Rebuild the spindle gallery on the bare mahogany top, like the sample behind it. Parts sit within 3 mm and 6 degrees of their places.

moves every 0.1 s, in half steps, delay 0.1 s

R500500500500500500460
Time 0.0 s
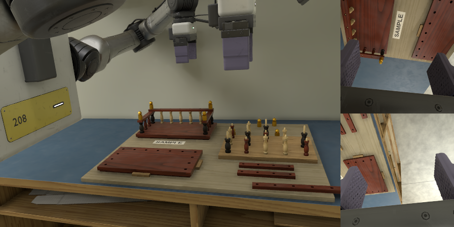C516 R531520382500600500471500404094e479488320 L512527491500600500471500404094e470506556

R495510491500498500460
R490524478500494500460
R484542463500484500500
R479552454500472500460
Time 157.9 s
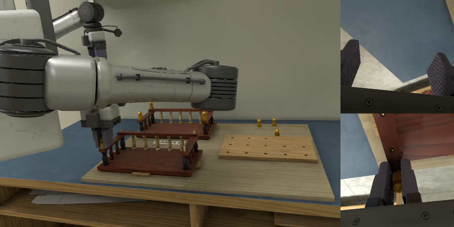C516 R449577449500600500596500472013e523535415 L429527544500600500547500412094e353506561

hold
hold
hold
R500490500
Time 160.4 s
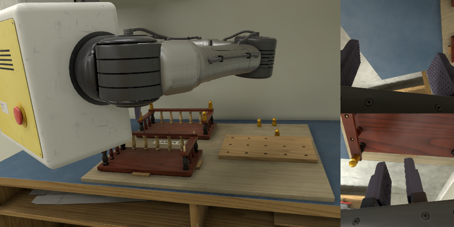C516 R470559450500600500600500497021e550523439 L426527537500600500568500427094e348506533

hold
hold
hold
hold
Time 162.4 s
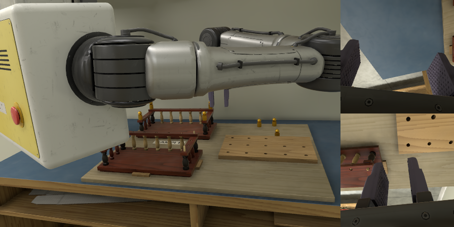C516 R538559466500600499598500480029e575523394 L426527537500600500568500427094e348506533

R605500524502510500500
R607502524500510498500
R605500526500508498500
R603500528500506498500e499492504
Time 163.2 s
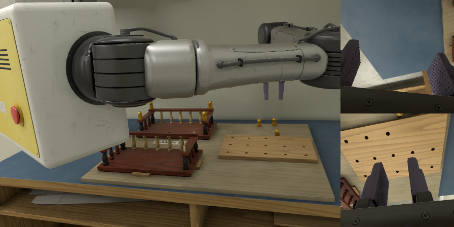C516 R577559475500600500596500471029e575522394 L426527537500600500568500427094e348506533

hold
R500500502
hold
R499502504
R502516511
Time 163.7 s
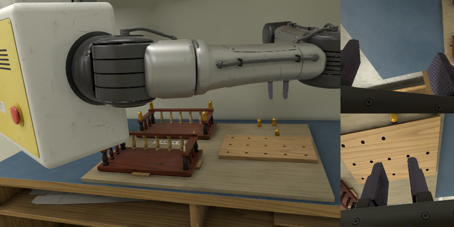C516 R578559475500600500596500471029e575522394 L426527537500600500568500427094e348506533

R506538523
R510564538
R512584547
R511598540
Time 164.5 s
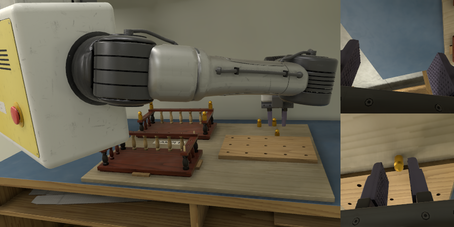C516 R581588486500600499596500471029e569535406 L426527537500600500568500427094e348506533

R500532500
R500516500
hold
hold
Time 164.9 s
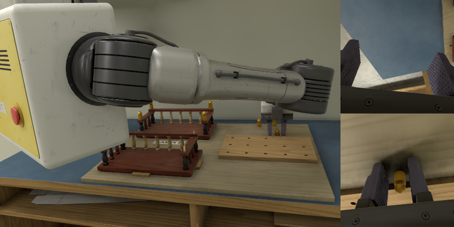C516 R581594486500600500596500471029e569538406 L426527537500600500568500427094e348506533

R500498500500500500470
hold
R500500500
hold
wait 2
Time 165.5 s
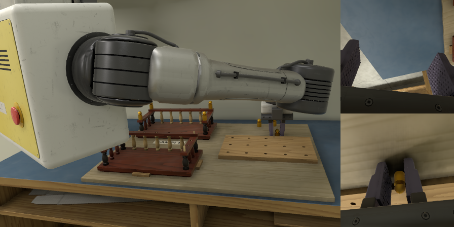C516 R581594486500600500596500471014e569538406 L426527537500600500568500427094e348506533

hold
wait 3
R500486500
R498470500
R486462500
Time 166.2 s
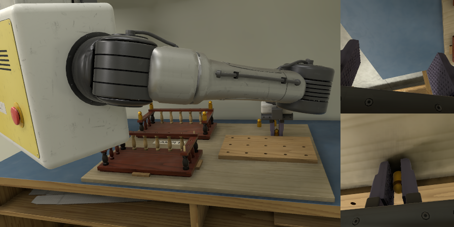C516 R581592486500600500596500471013e569536405 L426527537500600500568500427094e348506533

R468464499
R436466495
R408466493
R394468492500500502500e503492494
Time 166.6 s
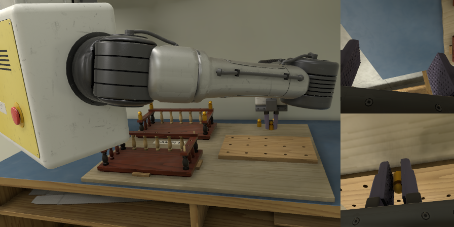C516 R572584485501600500596499471013e570534403 L426527537500600500568500427094e348506533

R392472494e499492504
R392474494e498490510
R390476494
R388476491
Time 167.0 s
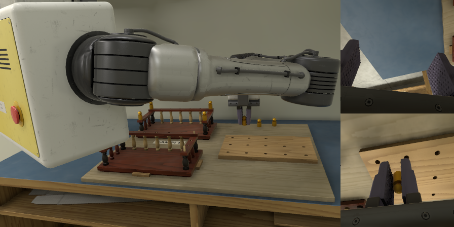C516 R549578484500600500596500471013e570533405 L426527537500600500568500427094e348506533

R388478493
R390478494
R390478494
R390480494
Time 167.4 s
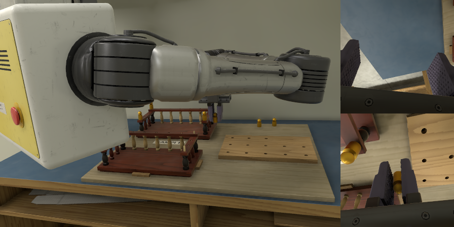C516 R526574482500600500596500471013e567533413 L426527537500600500568500427094e348506533

R390480492
R390480492
R390480494
R390482494e454492567
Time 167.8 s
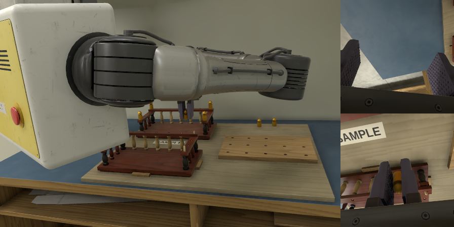C516 R503569480500600500596500471013e560533425 L426527537500600500568500427094e348506533

R388482493
R390484492
R390484492e438478569
R390488494e431460570
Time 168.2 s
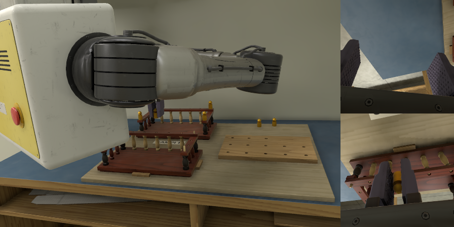C516 R480566479500600500596500471013e548530439 L426527537500600500568500427094e348506533

R393492494e428468565
R414502494
R436510493
R468522497
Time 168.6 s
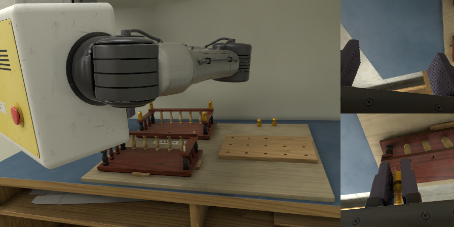C516 R460565477500600500596500471013e535527450 L426527537500600500568500427094e348506533

R490528500
R500520500
R502508500
hold
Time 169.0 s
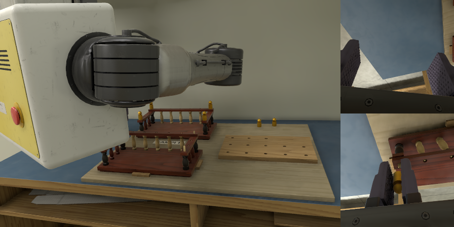C516 R457569477500600500596500471013e534529450 L426527537500600500568500427094e348506533

hold
R500508498
R502516498
R502518498
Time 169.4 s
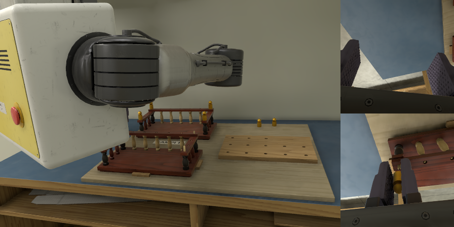C516 R457571477500600500596500471013e534530450 L426527537500600500568500427094e348506533

R502514500
R500512500
R500512500
R500512500
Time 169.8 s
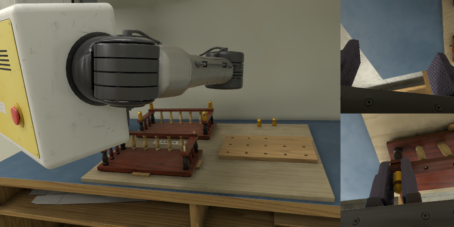C516 R457574477500600500596500471013e535532450 L426527537500600500568500427094e348506533

R500512500
R500508500
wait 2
R500504500500500500510
R500504500500500500508
hold
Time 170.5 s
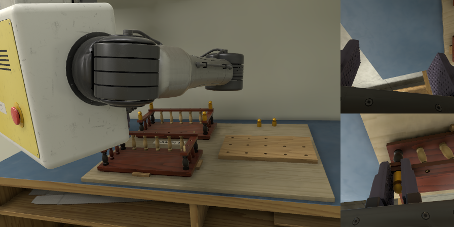C516 R457575477500600500596500471013e535532450 L426527537500600500568500427094e348506533

hold
hold
hold
R500490500
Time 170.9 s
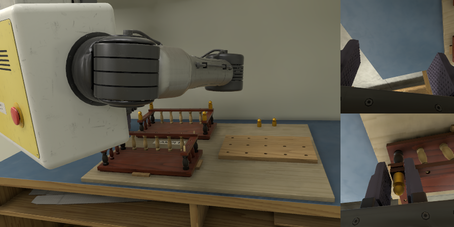C516 R457576477500600500596500471021e535533450 L426527537500600500568500427094e348506533

R500470500
R500450500
R500436500
R510442504500500500508
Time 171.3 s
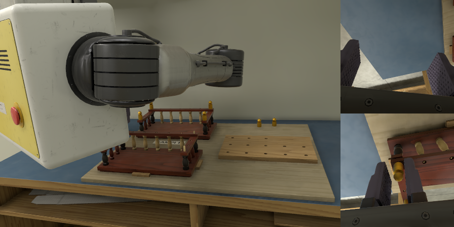C516 R457567477500600500596500471021e535528450 L426527537500600500568500427094e348506533

R527462509
R554482517
R581494526
R600502531
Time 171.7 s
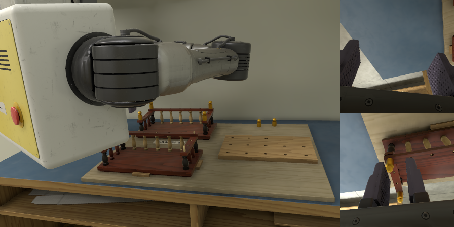C516 R467561480499600500596500471029e541525446 L426527537500600500568500427094e348506533

R606508534
R604510534
R604512534
R604512534
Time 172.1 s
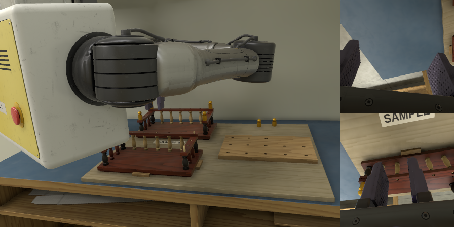C516 R489563487499600499596501471029e552525436 L426527537500600500568500427094e348506533

R606514534
R604514534
R604514534
R602514533e521496471
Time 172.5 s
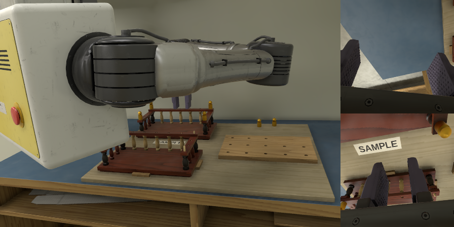C516 R511566494499600499596501471029e559526428 L426527537500600500568500427094e348506533

R604516534e516494478
R604516534
R604516534
R602516533
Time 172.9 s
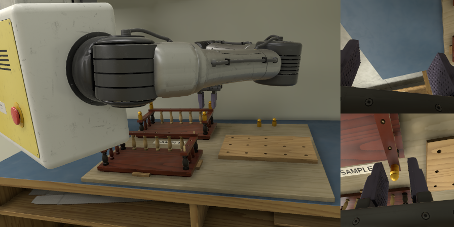C516 R533569501499600499596501471029e561526425 L426527537500600500568500427094e348506533

R604518534
R602518533
R602520533
R600522533
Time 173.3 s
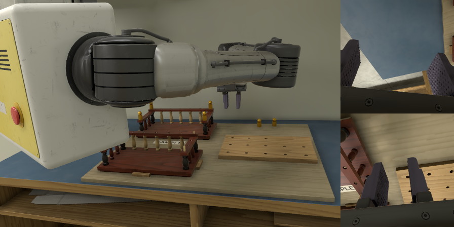C516 R555573508499600499596501471029e559527427 L426527537500600500568500427094e348506533

R600526535
R586528531
R563532523
R536534514
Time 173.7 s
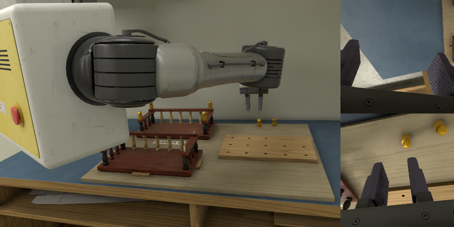C516 R573579514499600499596501471029e552529435 L426527537500600500568500427094e348506533

R513538506
R502530502
R498516502
hold
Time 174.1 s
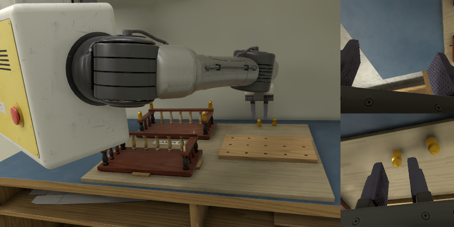C516 R575585515499600500596500471029e550531437 L426527537500600500568500427094e348506533

hold
hold
hold
R500520500
R500540500
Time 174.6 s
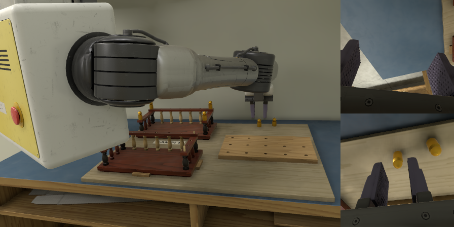C516 R575586515500600500596500471029e549532438 L426527537500600500568500427094e348506533

R498548500
R500538500
R500522500
Re500494498
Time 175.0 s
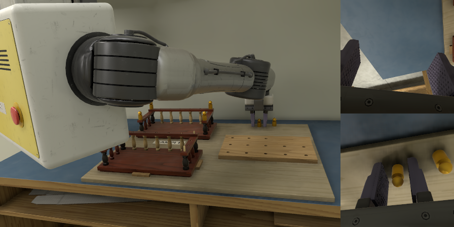C516 R575594515499600500596500471029e547536439 L426527537500600500568500427094e348506533

hold
R502498500500502498470
hold
R500500500500500500500
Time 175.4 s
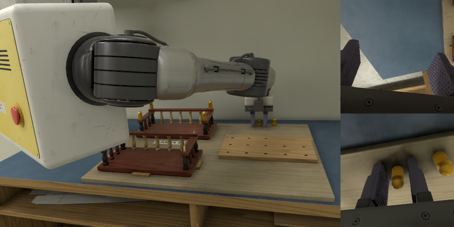C516 R575594515500600500596500470029e547535439 L426527537500600500568500427094e348506533

hold
hold
hold
hold
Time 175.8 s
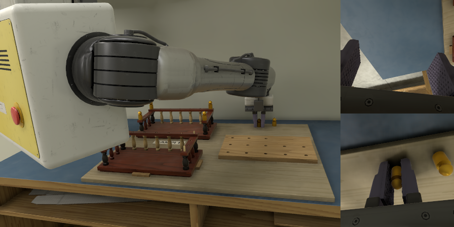C516 R575594515500600500596500471013e547535439 L426527537500600500568500427094e348506533

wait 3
R498486500
R495472495
R479460480
R462458461
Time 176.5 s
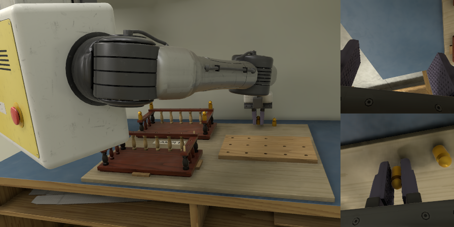C516 R573589513500600500596500471013e552533435 L426527537500600500568500427094e348506533

R443458444
R428458433
R421460428
R419462427e540486434
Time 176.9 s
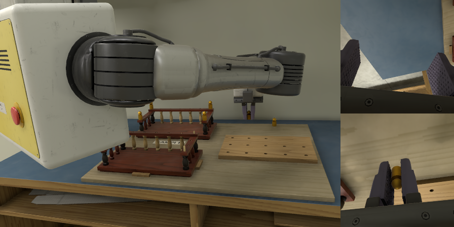C516 R559580500501600500596499471013e564531419 L426527537500600500568500427094e348506533

R417466425e532484443
R417466425e524486451
R417468425e519492459
R417468425e516490464
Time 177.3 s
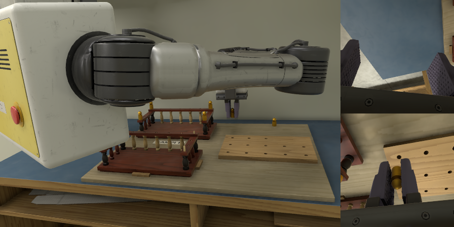C516 R542573485501600500596500471013e570528408 L426527537500600500568500427094e348506533

R418470423e513488470
R417468425
R417474425
R417478425
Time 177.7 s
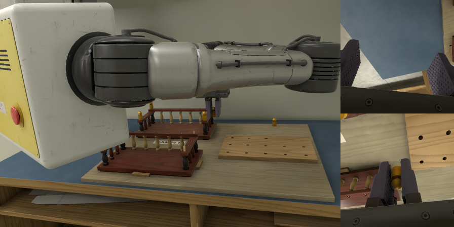C516 R525567469501600500596500471013e572526402 L426527537500600500568500427094e348506533

R426488435
R442500448
R465516470
R484528487
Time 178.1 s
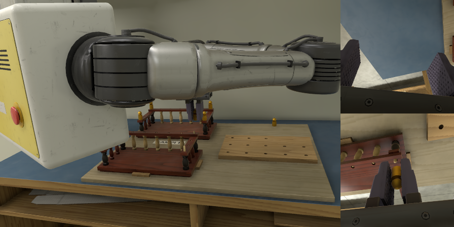C516 R513567458500600500596500471013e572527402 L426527537500600500568500427094e348506533

R496526497
hold
hold
hold
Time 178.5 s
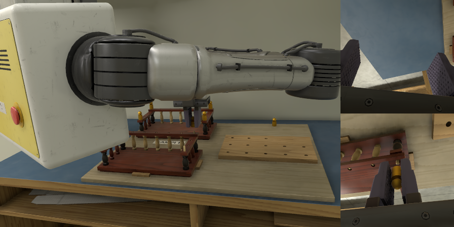C516 R513570458500600500596500471013e572529402 L426527537500600500568500427094e348506533

R500508500
R500516500
R500518500
R500516500
R500512500
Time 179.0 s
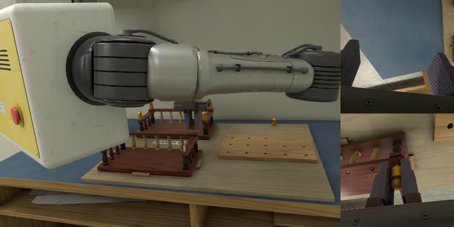C516 R513573458500600500596500471013e572531401 L426527537500600500568500427094e348506533

R500510500
R500510500
R500510500
hold
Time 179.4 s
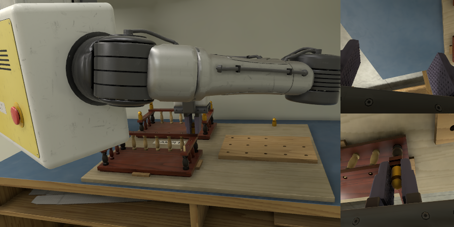C516 R513575458500600500596500471013e571533401 L426527537500600500568500427094e348506533

hold
hold
R500504500500500500510
R500504500500500500508
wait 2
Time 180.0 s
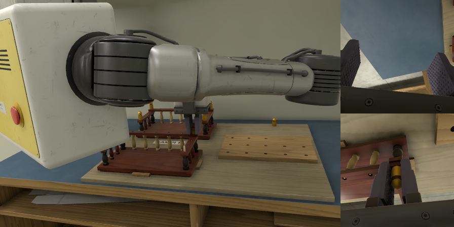C516 R513576458500600500596500471018e571533401 L426527537500600500568500427094e348506533

hold
hold
R500492498
R500478498
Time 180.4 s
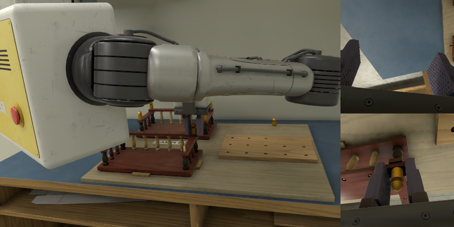C516 R513575458500600500596500471021e571533401 L426527537500600500568500427094e348506533

R500454500
R500432502
R500430502
R500444500e501456506
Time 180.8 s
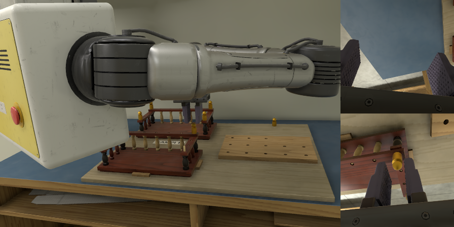C516 R513563458500600500596500471021e572526402 L426527537500600500568500427094e348506533

R500466500e502472502
hold
R500498500
hold
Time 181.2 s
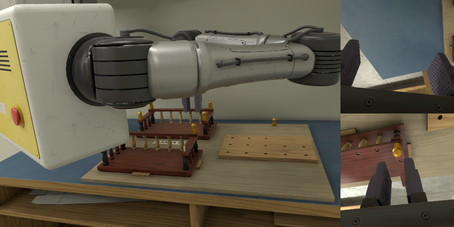C516 R513559458500600500596500471021e572522403 L426527537500600500568500427094e348506533

hold
R500500500 B500498502
B503493508
B509486518
B514478529
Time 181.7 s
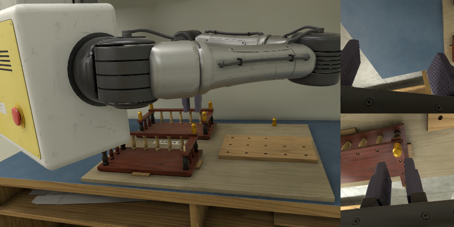C516 R514559458500600500596500473021e575522405 L425527535500600500570500428094e348506530

B517469539
B519461547
B522454554
B523447561
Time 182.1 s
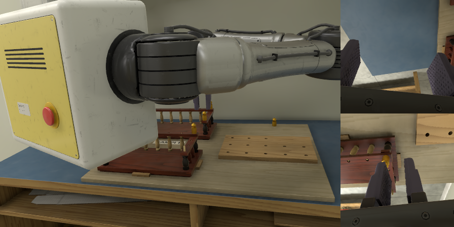C516 R523559463500600500599500486021e591522418 L425527528500600500579500438094e349507512

B523441566
B522436570
B519432573
B516429575
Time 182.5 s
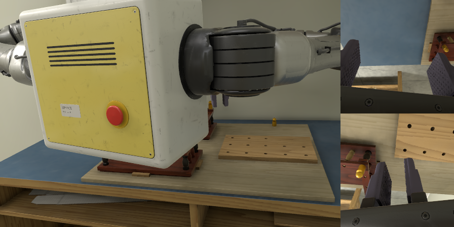C516 R536559467500600500600500506021e612522436 L428527511500600500589500455094e356507481

B512429575
B508430573
B504433570
B500438566
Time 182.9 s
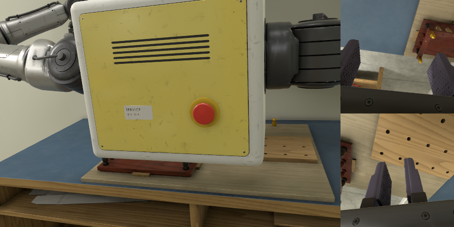C516 R548559469500600500596500527021e628522454 L433527488500600500597500475094e369507444

B497444560
B496451553
B495458546
B494467537
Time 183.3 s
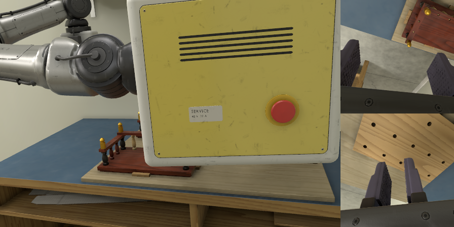C516 R555559467500600500591500542021e636522466 L438527468500600500600500491094e382507414

B494476528
B496484518
hold
hold
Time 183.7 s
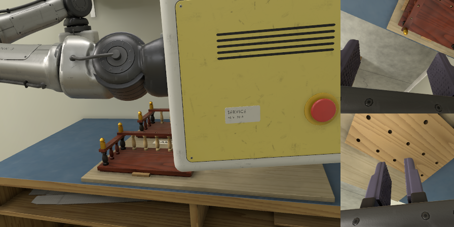C516 R557559466500600500588500547021e638522470 L440527460500600500600500497094e388506403

hold
hold
hold
hold
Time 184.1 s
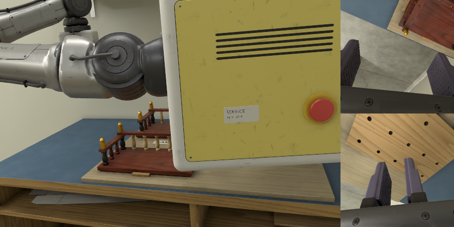C516 R557559466500600500588500547021e638522470 L440527461500600500600500497094e387506403

hold
hold
R511500516500504500508
R527500533500510500500
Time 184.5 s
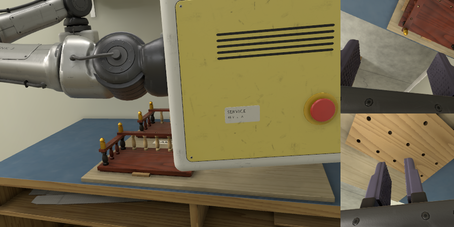C516 R557559467500600500589500546021e639522469 L440527461500600500600500497094e387506403

R539500547500522500500
R540500551500532500500
R542500554500538500500
R541500556500540500500
